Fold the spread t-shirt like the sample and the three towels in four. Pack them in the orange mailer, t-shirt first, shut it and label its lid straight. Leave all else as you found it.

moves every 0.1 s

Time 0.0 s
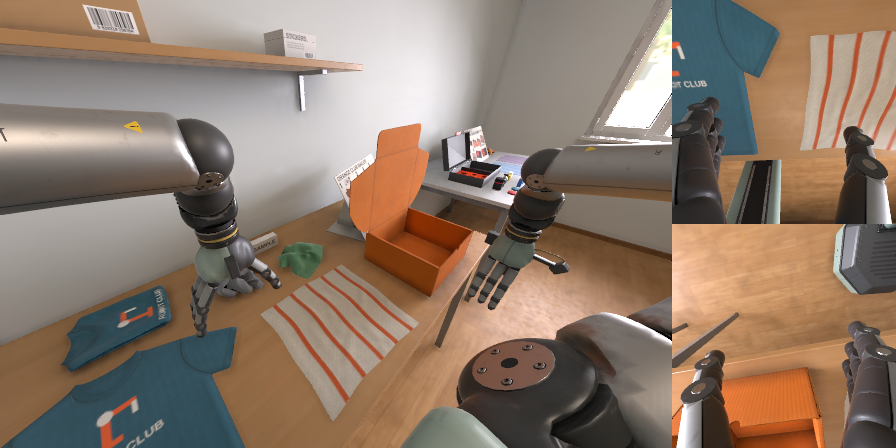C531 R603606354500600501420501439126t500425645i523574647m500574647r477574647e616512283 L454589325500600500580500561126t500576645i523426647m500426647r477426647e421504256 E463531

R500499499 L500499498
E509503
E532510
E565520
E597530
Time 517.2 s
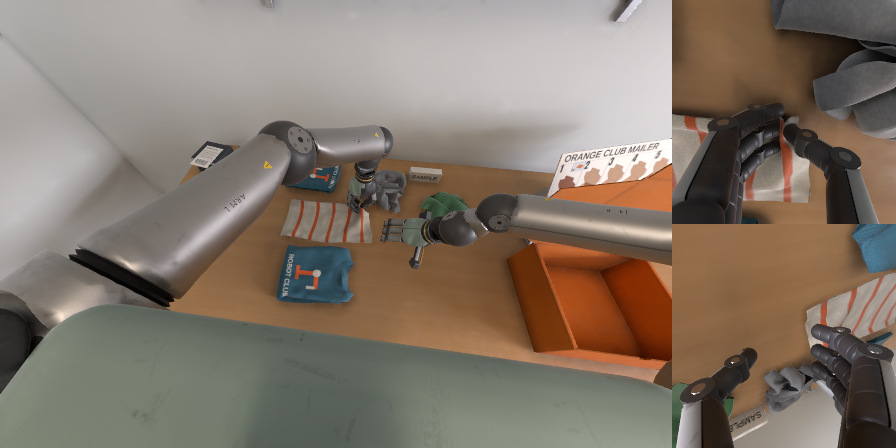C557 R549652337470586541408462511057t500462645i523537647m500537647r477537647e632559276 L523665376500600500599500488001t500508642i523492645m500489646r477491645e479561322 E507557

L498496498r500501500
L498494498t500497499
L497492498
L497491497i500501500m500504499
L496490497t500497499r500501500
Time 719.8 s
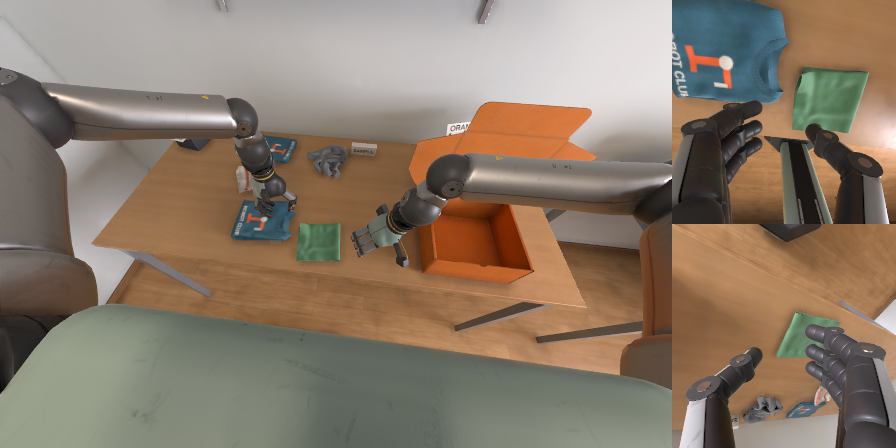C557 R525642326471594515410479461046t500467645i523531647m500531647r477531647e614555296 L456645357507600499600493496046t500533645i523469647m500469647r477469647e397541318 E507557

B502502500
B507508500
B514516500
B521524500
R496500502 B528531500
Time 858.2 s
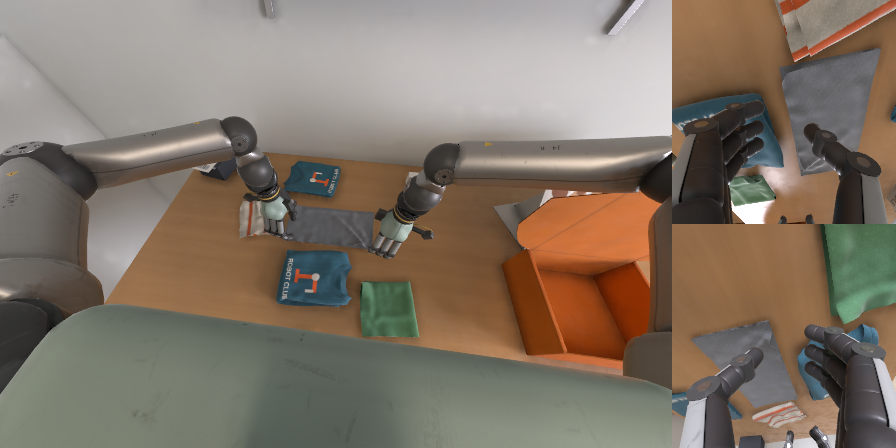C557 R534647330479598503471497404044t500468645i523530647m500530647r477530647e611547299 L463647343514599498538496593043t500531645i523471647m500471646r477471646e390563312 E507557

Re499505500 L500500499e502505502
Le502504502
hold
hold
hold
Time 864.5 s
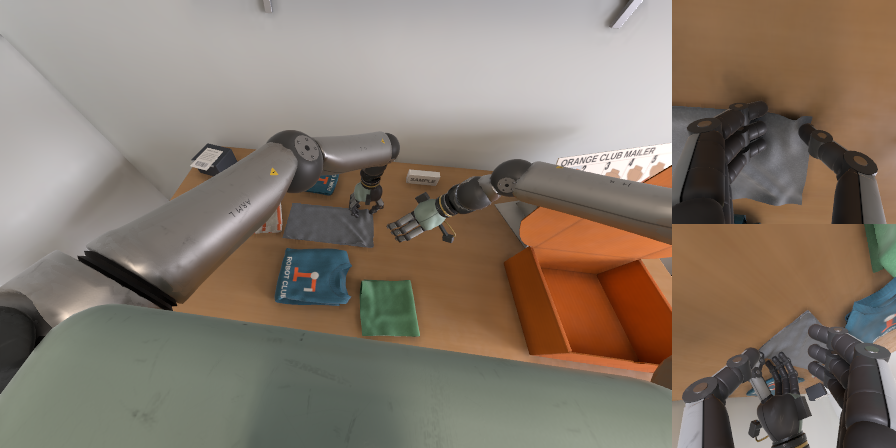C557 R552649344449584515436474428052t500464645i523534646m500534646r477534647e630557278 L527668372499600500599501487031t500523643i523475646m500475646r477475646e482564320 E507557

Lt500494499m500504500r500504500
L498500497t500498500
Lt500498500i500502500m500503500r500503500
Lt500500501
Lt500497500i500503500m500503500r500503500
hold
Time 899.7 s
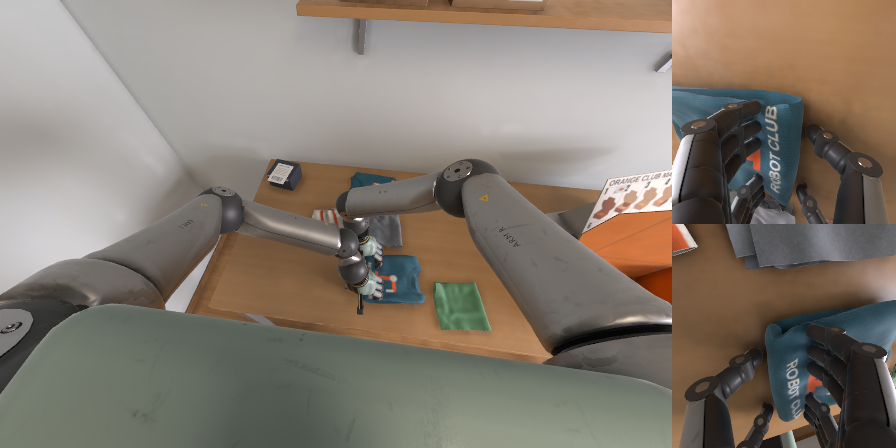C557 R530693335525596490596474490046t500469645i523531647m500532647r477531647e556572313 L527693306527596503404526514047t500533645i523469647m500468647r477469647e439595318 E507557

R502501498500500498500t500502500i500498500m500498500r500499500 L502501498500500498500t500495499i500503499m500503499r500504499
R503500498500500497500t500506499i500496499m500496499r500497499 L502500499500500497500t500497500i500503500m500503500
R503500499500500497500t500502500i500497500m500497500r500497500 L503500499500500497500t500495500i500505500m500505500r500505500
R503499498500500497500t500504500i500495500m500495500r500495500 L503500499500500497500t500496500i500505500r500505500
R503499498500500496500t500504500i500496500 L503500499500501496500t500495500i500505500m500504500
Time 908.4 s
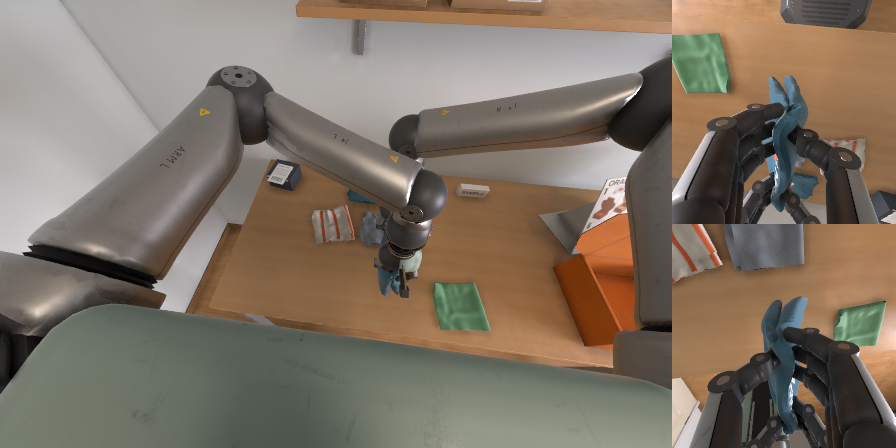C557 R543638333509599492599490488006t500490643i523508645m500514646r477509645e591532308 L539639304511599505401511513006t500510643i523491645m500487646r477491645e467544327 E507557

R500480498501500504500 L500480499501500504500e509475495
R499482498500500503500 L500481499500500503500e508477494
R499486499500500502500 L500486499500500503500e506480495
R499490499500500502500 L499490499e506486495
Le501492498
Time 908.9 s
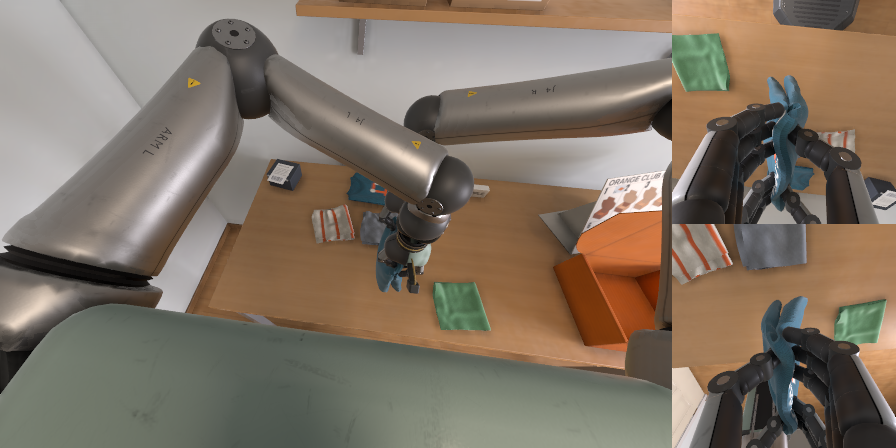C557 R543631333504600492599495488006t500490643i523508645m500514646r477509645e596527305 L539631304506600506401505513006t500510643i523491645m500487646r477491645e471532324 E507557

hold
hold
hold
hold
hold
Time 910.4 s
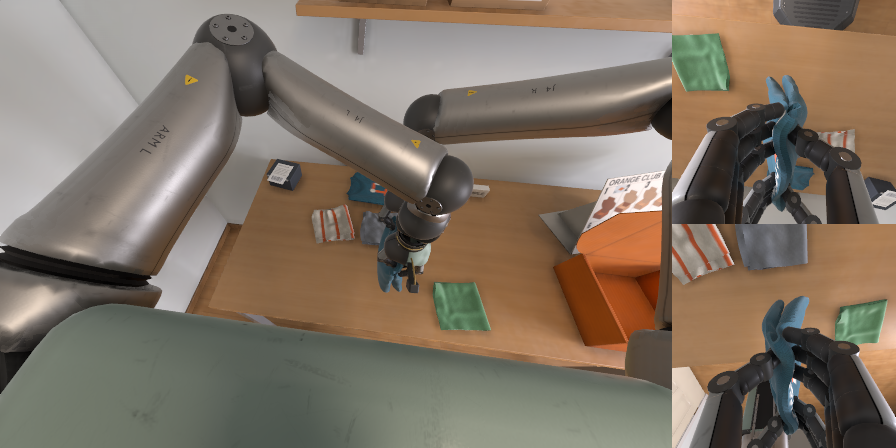C557 R542631333504600492599495488006t500490643i523508645m500514646r477509645e596527305 L539631304506600506401506513006t500510643i523491645m500487646r477491645e471531324 E507557

hold
hold
hold
hold
R499497499500503500500 L496497499500502500500
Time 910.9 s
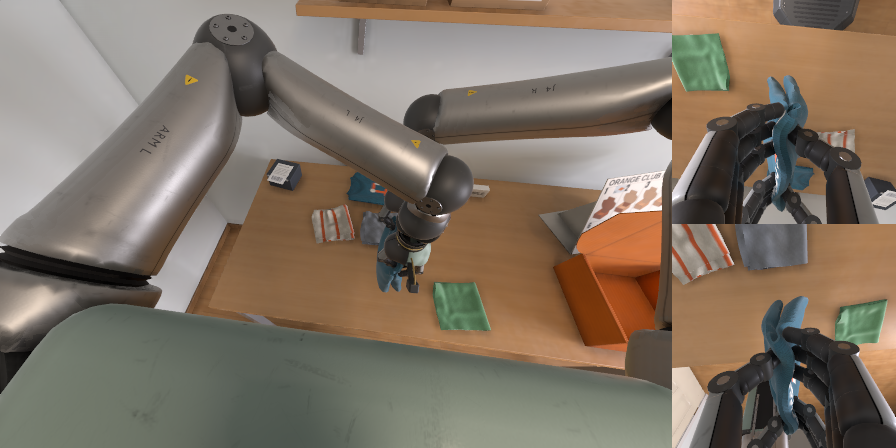C557 R542631333504600492599495487006t500490643i523508645m500514646r477509645e596527305 L539631304506600506401506513006t500510643i523491645m500487646r477491645e471531324 E507557

R499495498500505500500 L493495499500505501500
R498493498500507500500 L491493499501508501500
R498492497501510500500 L489492500501509500500
R498491496501511501500 L488491500500511500500
R498491495500512501500e504493496 L487490500500512501500
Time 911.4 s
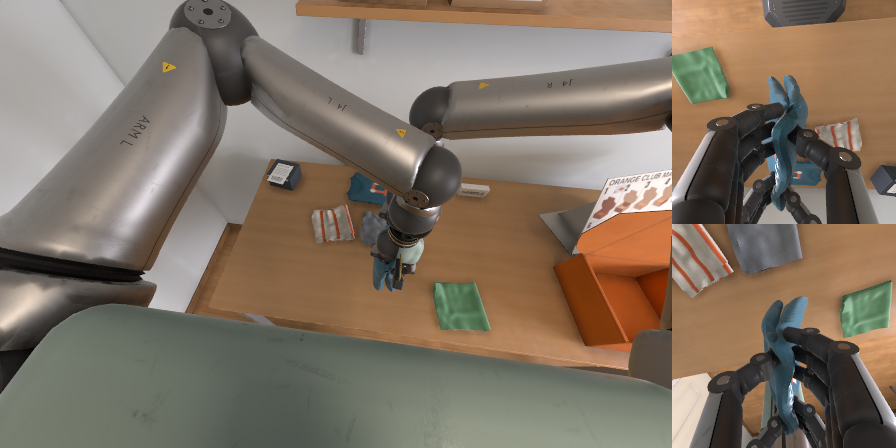C557 R542627332502600493595496471005t500490643i523508645m500514646r477509645e598527303 L534627304506600505405505530005t500510643i523491645m500487646r477491645e466528325 E507557

R498490495500513501500e500487496 L486490500501512501500
R498490495501513500500e501490496 L486490500501512501500
R497491494501512500500e503497497 L486491500500513501500
R497491494500512501500e504499497 L486491500500513501500
R498491494500512501500 L487490501501512501500
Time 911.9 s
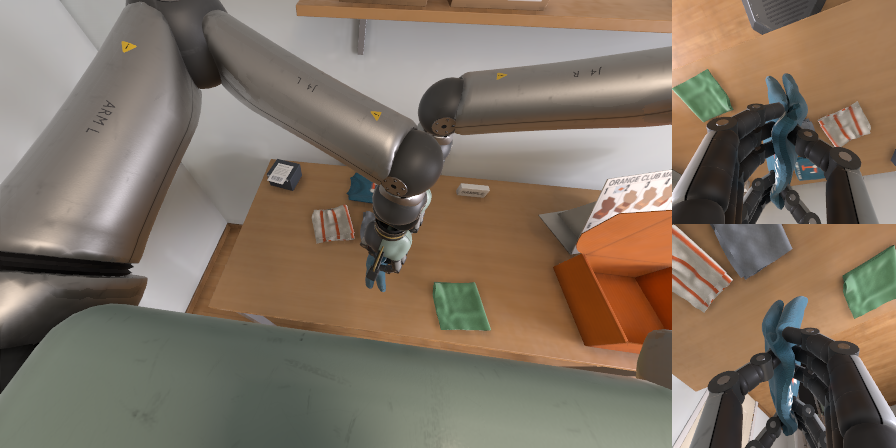C557 R541622330499600493586498448005t500491643i523507645m500514646r477509645e600522301 L527622305506600505415503552005t500510643i523491645m500487646r477491645e459523325 E507557

R498491494500512501500 L487491500501512501500
R497491493501512501500 L487492500500512501500
R497491492501513500500 L487492500500512501500
R497492493500513500500 L486492501501512501500
R496492493500512501500 L486492500501512501500
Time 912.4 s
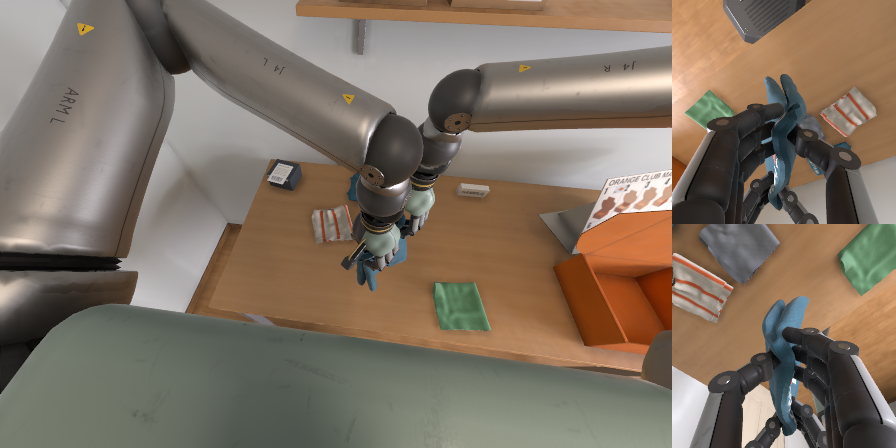C557 R540618326496600495571499430005t500491643i523507645m500514646r477509645e604522299 L520618306506600505429501570005t500510643i523491645m500487646r477491645e452519325 E507557

R496492492500512501500 L487492501500513501500
R497492492500512500500 L487492500500513501500
R497493492500513500500e501491496 L487493500500512500500r500504499
R496493492501513500500e498486495 L487493501500512500500
R495493491500512500500e498490497 L487493500500512500500
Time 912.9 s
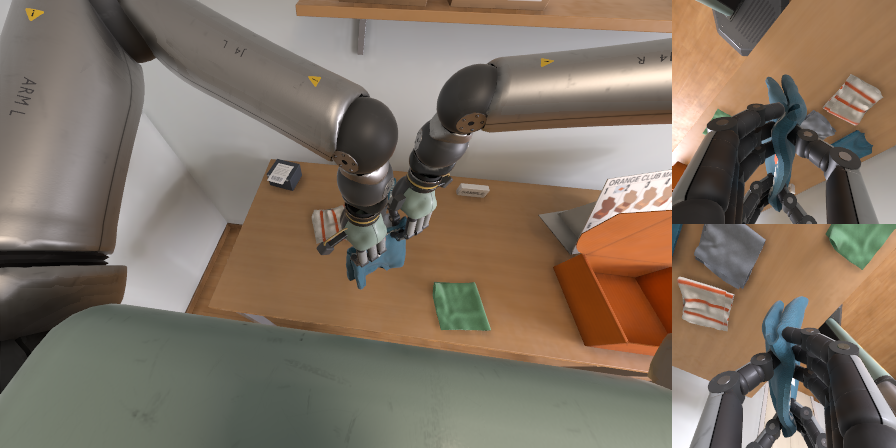C557 R538614323494600497552500415005t500491643i523507645m500514646r477509645e605518296 L513614307506600503448500585005t500510643i523491645m500487646r477492646e444516325 E507557

R494493491500512500500 L487493500500512500500i500503500
R493493491500512500500 L487493500500512500500t500492497
R493493490500512500500 L487493501500513500500e485493495
R492493489500513500500 L487493501501513500500i500503499m500508498
R491493489500513500500 L487494500501512500500
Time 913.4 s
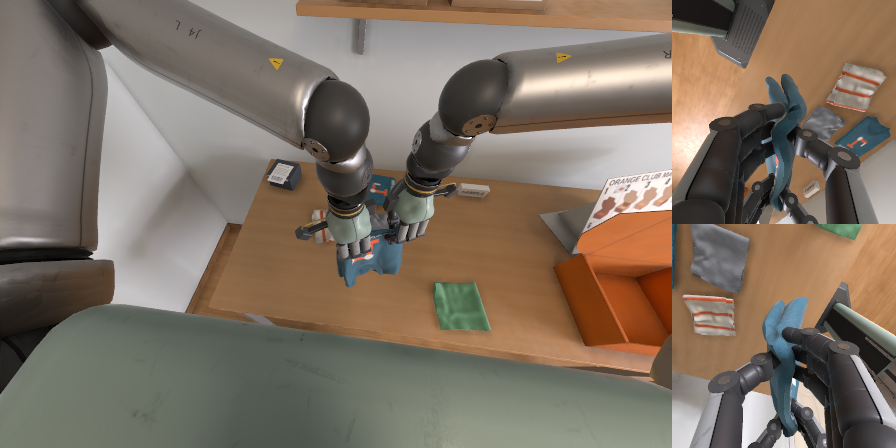C557 R534611318493600498531500405005t500491643i523507645m500514646r477509645e605516295 L507611308507600502469500595005t500509643i523492645m500487647r477492646e435512323 E507557

R491494488500512499500r500497499 L488494500500512500500t500491496
R490494488500512499500 L487494501500512501500r500504498
R490494488500512500500 L487494501500512500500i500503499
R490494488500512500500 L488494500500512500500
R489495487500513500500 L488494500500513500500
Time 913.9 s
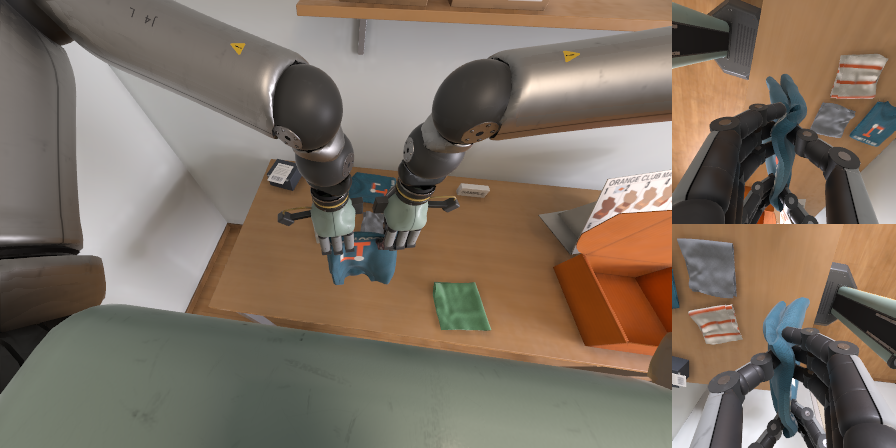C557 R530608312493600499510500401005t500491643i523507645m500514646r477509645e603515297 L501608309507600501490500599005t500509643i523493645m500487647r477492645e427511321 E507557

R489495487500513500500 L488494501500512500500
R490495488500511500500 L489495501500511500500
R491495489500510500500 L490496500500510500500
R493497490500508500500e494495501 L492497500500508500500
R495498493500505500500 L495497500500505501500
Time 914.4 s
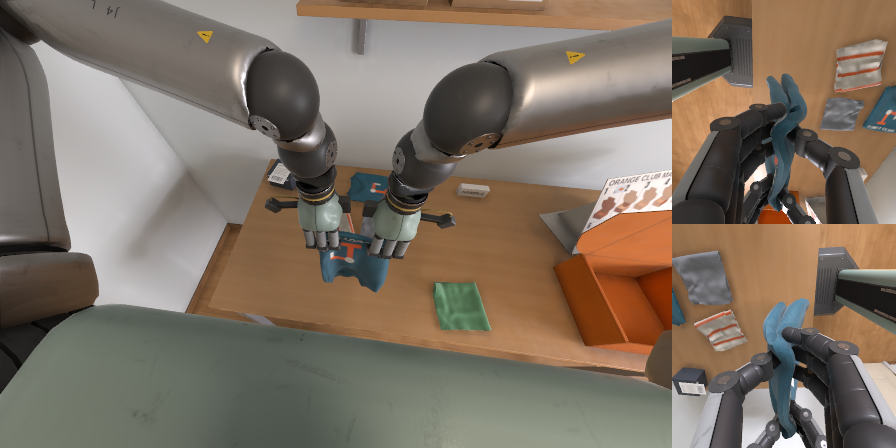C557 R525606307493600501490500401005t500491643i523507645m500514646r477509645e599513298 L496606310507600499510500599005t500509643i523493645m500487647r477492645e420510319 E507557

R497498495500503500500 L498498499501503501500
R500499497
L500499499500500500500
hold
hold
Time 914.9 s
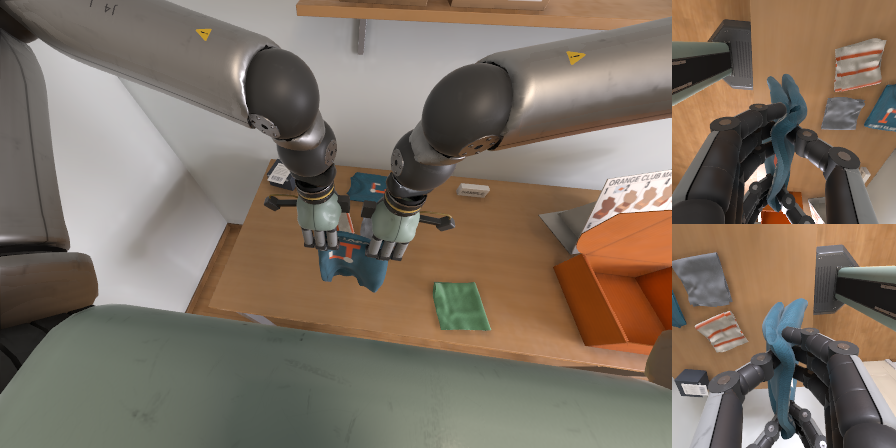C557 R524606306493600501487500401005t500491643i523507645m500514646r477509645e598512298 L495606310507600499513500599005t500509643i523493645m500487647r477492645e420510319 E507557

hold
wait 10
E497499
E480493
E451483
E417471
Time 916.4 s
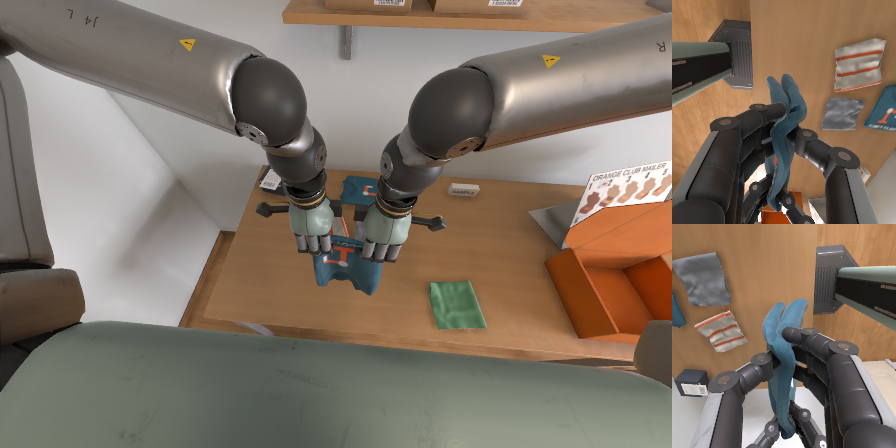C556 R518606307493600500495500400005t500491643i523507645m500514646r477509645e593513305 L489606309507600499505500600005t500509643i523493645m500487647r477492645e414510312 E503556

E387460
E366453
E356449
E358450
E375456
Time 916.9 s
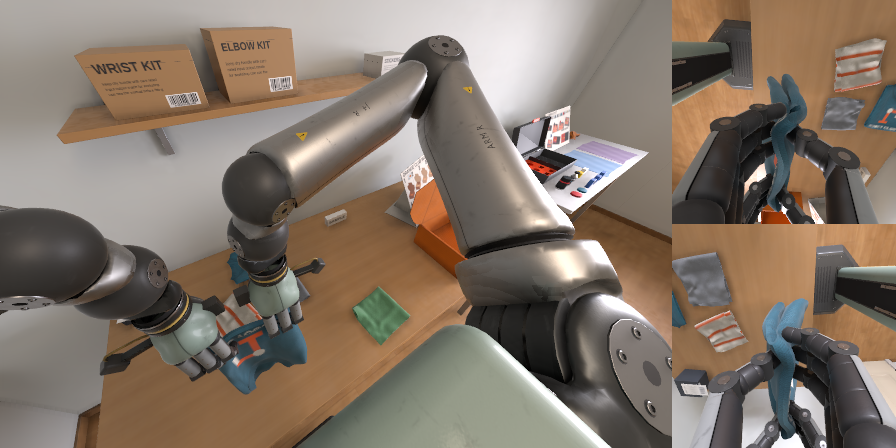C542 R466611298495600496560500420005t500491643i523507645m500514646r477509645e525518344 L443611281506600504440500580005t500509643i523493645m500487647r477492645e383515235 E463542

E402465
E437478
hold
hold
hold
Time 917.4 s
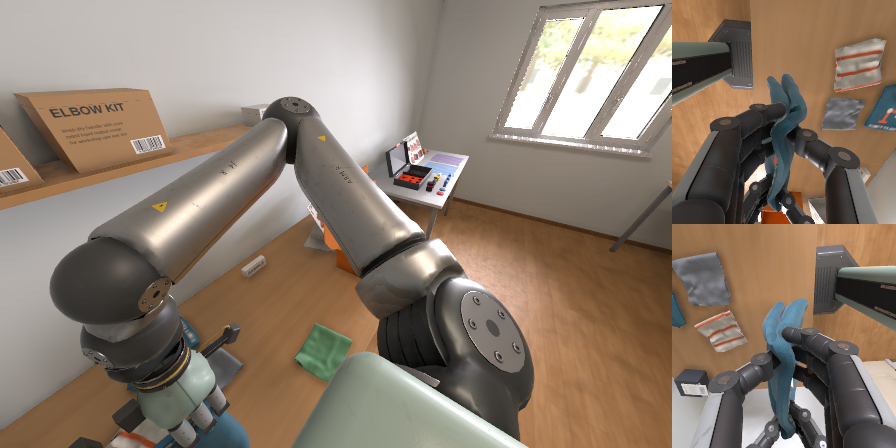C535 R445614281496600494584500446005t500491643i523507645m500514646r477509645e484520344 L429614256504600506416500554005t500509643i523493645m500487647r477492645e388518193 E443535

hold
hold
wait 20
E509504
E532514
E565528
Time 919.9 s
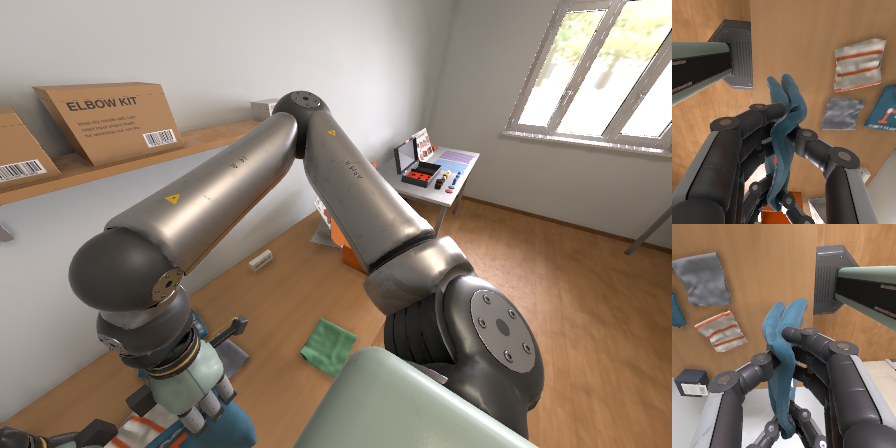C536 R448613285496600495580500440005t500491643i523507645m500514646r477509645e492520346 L431613262504600505420500560005t500509643i523493645m500487647r477492645e386517201 E447536

E597543
E622555
E635561
E635561
E620554
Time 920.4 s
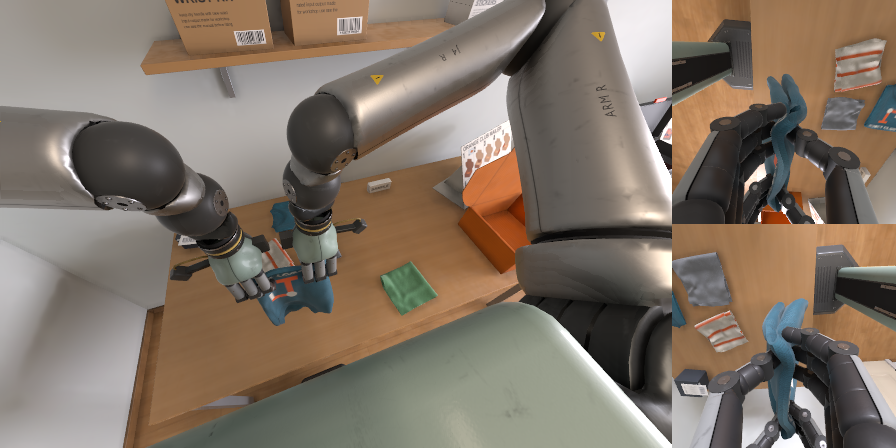C553 R494607308493600498526500403005t500491643i523507645m500514646r477509645e566514329 L466607301507600502474500597005t500509643i523493645m500487647r477492645e393511281 E485553

E593542
E558526
hold
hold
hold
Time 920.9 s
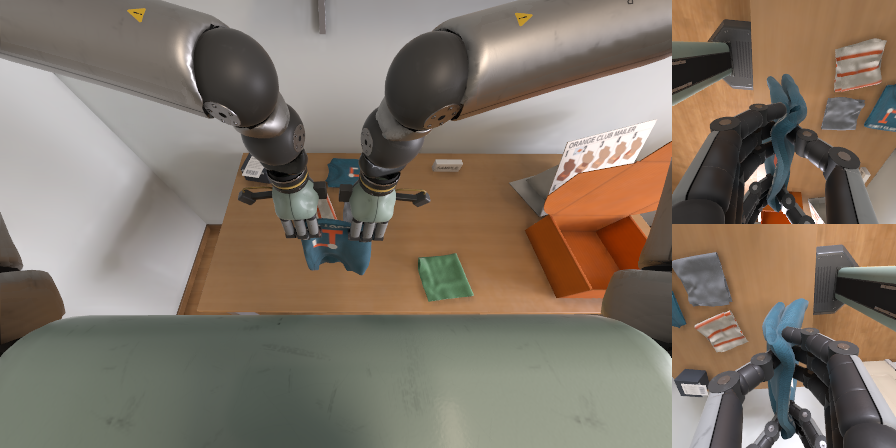C560 R514605309493600500500500400005t500491643i523507645m500514646r477509645e589512311 L485605309507600500500500600005t500509643i523493645m500487647r477492645e410509309 E500560

hold
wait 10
B500498500
B500494500
B500489500
B500485500
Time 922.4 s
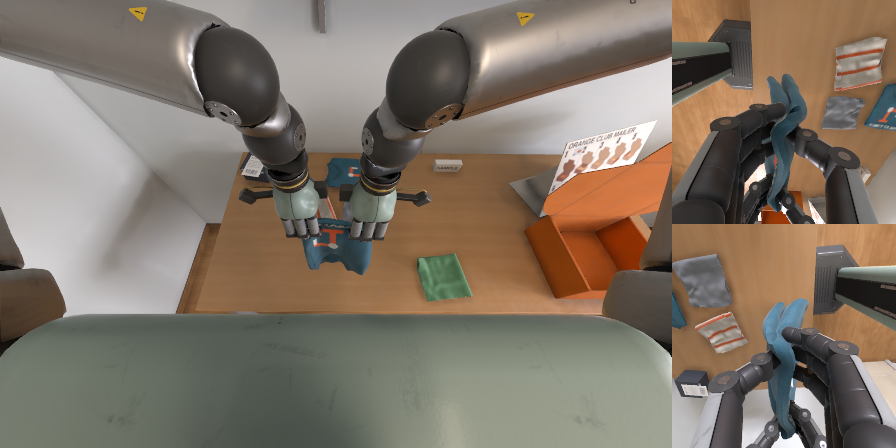C560 R515605309493600500500500400005t500491643i523507645m500514646r477509645e590512311 L485605309507600500500500600005t500509643i523493645m500487647r477492645e411509309 E500560

B500479500
B500474500
B500470500
B500466500
B500461500
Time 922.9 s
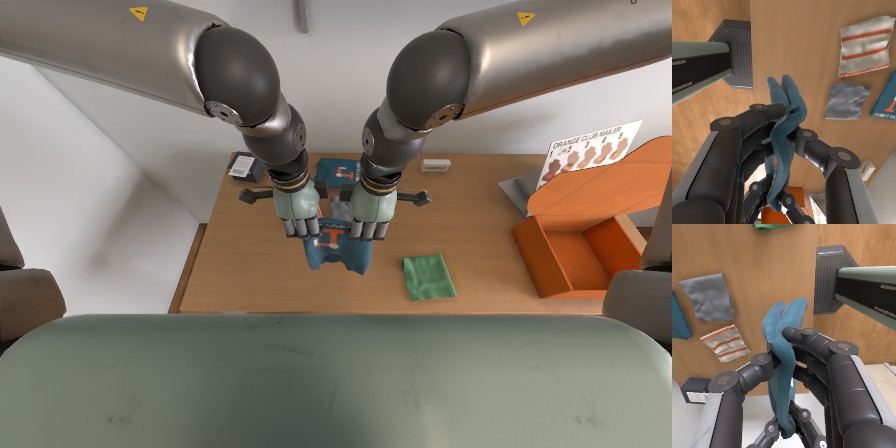C560 R515605309493600500500500400005t500491643i523507645m500514646r477509645e592512311 L485605309507600500500500600005t500509643i523493645m500487647r477492645e413509309 E500560

B500457500
B500454500
B500450500
B500446500
B500443499
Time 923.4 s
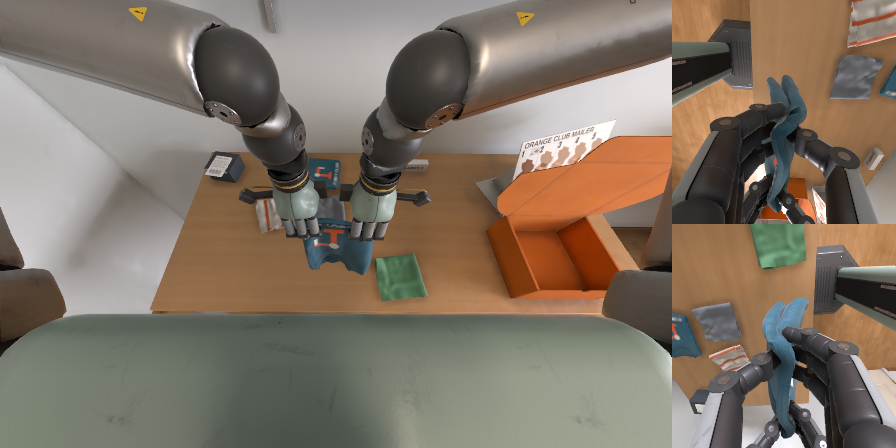C560 R514605309493600500500500400005t500491643i523507645m500514646r477509645e593512311 L485605309507600500500500600005t500509643i523493645m500487647r477492645e414509309 E500560

B500440499
B500438500
B500435500
B499433500
B499432500
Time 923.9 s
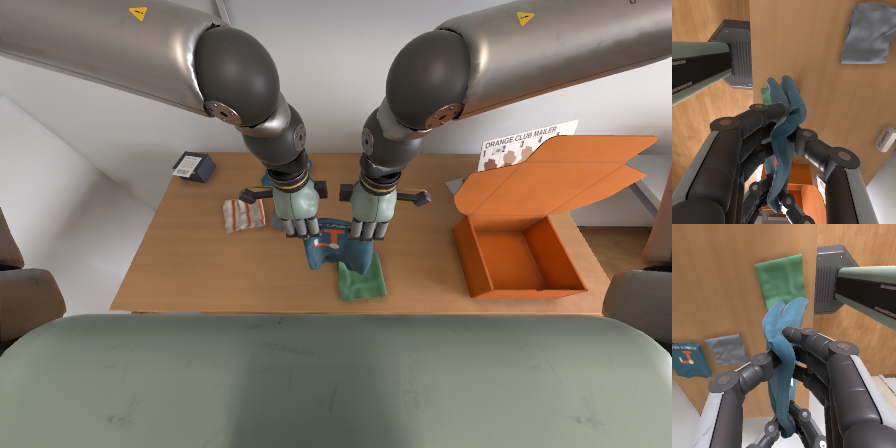C560 R514605309493600500500500400005t500491643i523507645m500514646r477509645e589512311 L485605309507600500500500600005t500509643i523493645m500487647r477492645e410509309 E500560

B500430500
B500429500
B500429500
B500428499
B500428499
